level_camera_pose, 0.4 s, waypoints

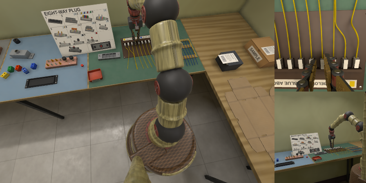R -7 681 754, 4 100 3, -98 4 -20, 16. Base. Camera 736, 0 91 42, 100 0 0
R498670438504600503402504480016 B500500500

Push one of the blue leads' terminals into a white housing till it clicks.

R519666439499598517402502481009
